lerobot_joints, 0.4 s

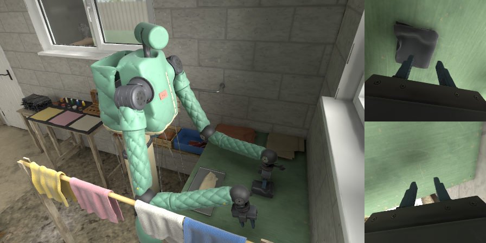R joints 9 21 -5 105 20 -95 -80, 724 -357 942, 27 0 -96, 96 1 27, 41. L joints 25 1 -28 83 14 -103 29, 775 -8 896, 0 -3 -100, 0 -100 3, 54. Torso joints 945. Base. Camera 729 -1070 1974, -35 77 -53, 92 38 -6
{"right_j1.pos": 9.0, "right_j2.pos": 20.6, "right_j3.pos": -5.1, "right_j4.pos": 105.1, "right_j5.pos": 19.7, "right_j6.pos": -95.1, "right_j7.pos": -80.4, "right_grip.pos": 37, "left_j1.pos": 25.3, "left_j2.pos": 0.8, "left_j3.pos": -28.3, "left_j4.pos": 82.5, "left_j5.pos": 14.2, "left_j6.pos": -103.0, "left_j7.pos": 29.4, "left_grip.pos": 49, "t1.pos": 945.3, "forward.pos": 0.0, "left.pos": 0.0, "turn_left.pos": 0.0}

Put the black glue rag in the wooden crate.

{"right_j1.pos": 9.0, "right_j2.pos": 20.6, "right_j3.pos": -5.1, "right_j4.pos": 105.1, "right_j5.pos": 19.6, "right_j6.pos": -95.1, "right_j7.pos": -80.4, "right_grip.pos": 37, "left_j1.pos": 25.5, "left_j2.pos": 0.1, "left_j3.pos": -30.7, "left_j4.pos": 78.2, "left_j5.pos": 11.0, "left_j6.pos": -100.6, "left_j7.pos": 30.3, "left_grip.pos": 49, "t1.pos": 945.3, "forward.pos": 0.2, "left.pos": 0.0, "turn_left.pos": 0.0}
